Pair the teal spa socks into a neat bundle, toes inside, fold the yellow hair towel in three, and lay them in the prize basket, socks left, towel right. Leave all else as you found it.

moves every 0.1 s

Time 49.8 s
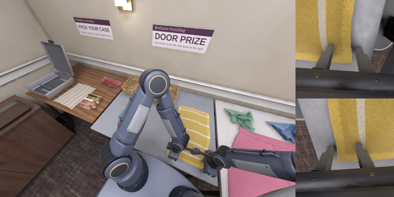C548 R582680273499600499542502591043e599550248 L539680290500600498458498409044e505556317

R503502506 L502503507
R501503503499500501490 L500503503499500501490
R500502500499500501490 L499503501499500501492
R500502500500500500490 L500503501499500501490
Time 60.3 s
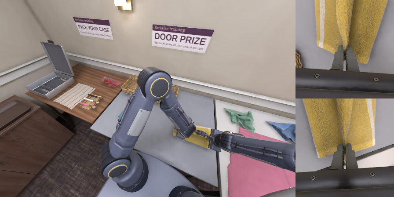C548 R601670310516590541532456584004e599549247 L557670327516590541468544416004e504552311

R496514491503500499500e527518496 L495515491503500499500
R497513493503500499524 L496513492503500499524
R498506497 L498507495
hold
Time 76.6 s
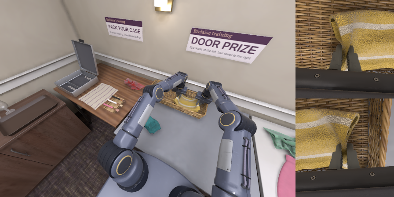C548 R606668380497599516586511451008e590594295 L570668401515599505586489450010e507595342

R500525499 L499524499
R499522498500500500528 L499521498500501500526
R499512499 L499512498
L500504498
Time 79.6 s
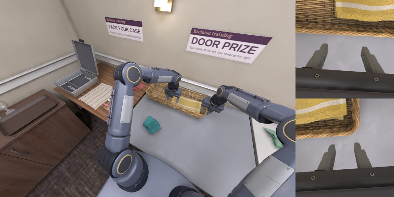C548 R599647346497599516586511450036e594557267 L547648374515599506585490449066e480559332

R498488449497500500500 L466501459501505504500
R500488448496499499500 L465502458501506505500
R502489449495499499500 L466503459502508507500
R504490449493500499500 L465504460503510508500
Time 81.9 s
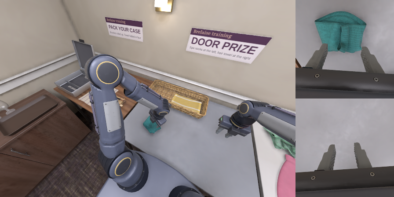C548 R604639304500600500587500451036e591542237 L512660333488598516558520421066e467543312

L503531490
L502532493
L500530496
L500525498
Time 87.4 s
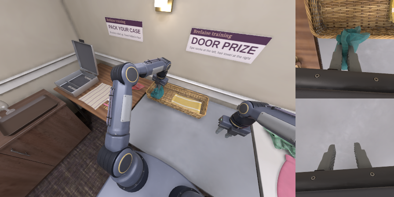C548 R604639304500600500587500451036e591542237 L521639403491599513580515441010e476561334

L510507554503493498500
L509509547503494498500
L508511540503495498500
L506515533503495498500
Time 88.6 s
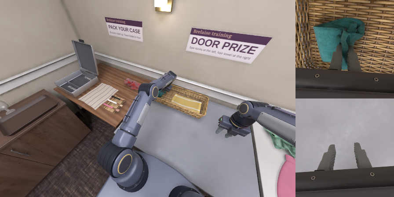C548 R604639304500600500587500451036e591542236 L534670421481595523584528453009e501595346

L517513488
L515510490501500501531
L508505494
hold
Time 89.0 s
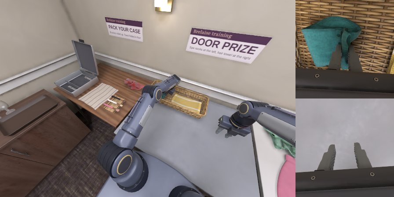C548 R604639304500600500587500451036e591542236 L540675418479595525583531453020e505598344

hold
hold
hold
hold
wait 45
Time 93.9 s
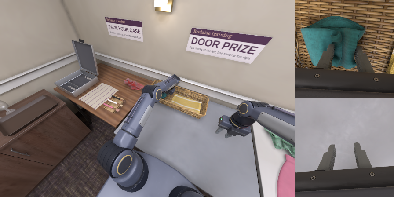C548 R604639304500600500587500451036e591542236 L540675418479595525583531453040e505597344

L504496496496500495492
L509492493493500489500
L515492491492501485500
L519494488491501484497
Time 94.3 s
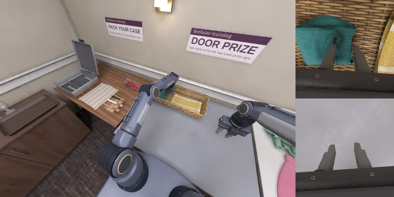C548 R604639304500600500587500451036e591542236 L545672415494599516586513451032e502596345

L520490485493501488500
L517483484495501491500
L511468484
L501456487499500498526e490475495
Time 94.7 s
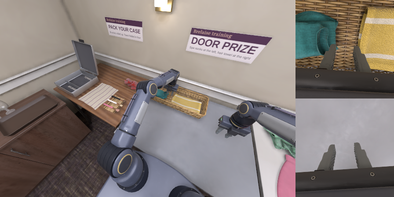C548 R604639304500600500587500451036e591542236 L551665410505599509586500450034e499590345

L491453485
L480458483
L469465479499500501500
L460475477498500501500
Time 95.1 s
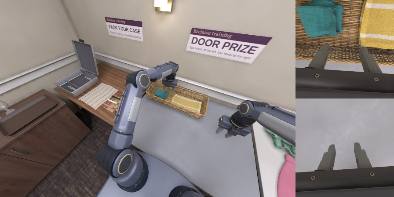C548 R604639304500600500587500451036e591542236 L542646402505600509586500450060e488574341

L455482476498500501500
L453486476498500501500
L452490476497500501500
L450492477497500502500
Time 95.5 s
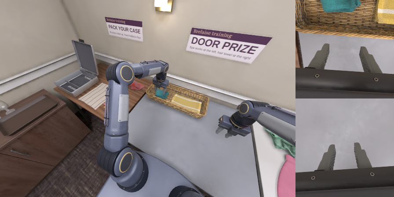C548 R604639304500600500587500451036e591542237 L522641392504600506586500450060e472560334

L451493479
L451494479498500501500
L450496479497500501500
L450497480497500502500
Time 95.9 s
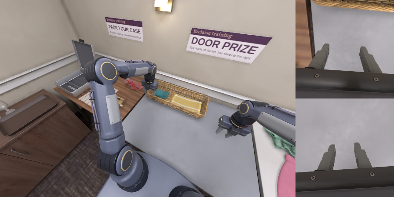C548 R604639304500600500587500451036e591542237 L502639383502600503586500449060e459551324

L450497482498500502500
L453498483498500501500
L463499486498500501500
L474499490
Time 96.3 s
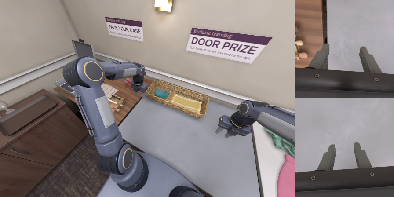C548 R604639304500600500587500451036e591542237 L485639378501600501586500450060e450547315

L486499495
hold
L500499499
hold
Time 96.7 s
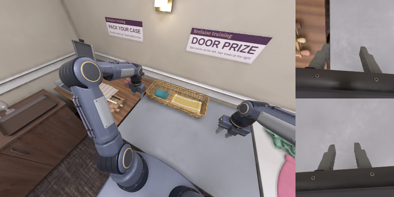C548 R604639304500600500587500451036e591542237 L482639377500600500586500450060e448546314

hold
hold
hold
hold
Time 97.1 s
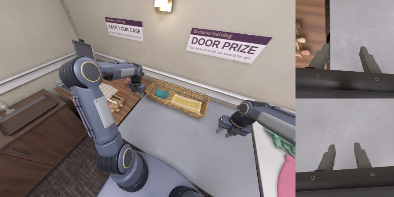C548 R604639304500600500587500451036e591542237 L482639377500600500586500450060e448546314

hold
hold
hold
hold
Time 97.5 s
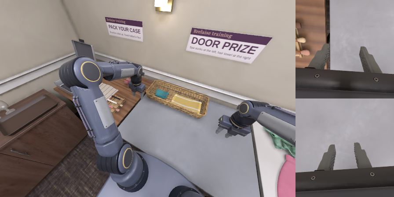C548 R604639304500600500587500451036e591542237 L482639377500600500586500450060e448546314

done
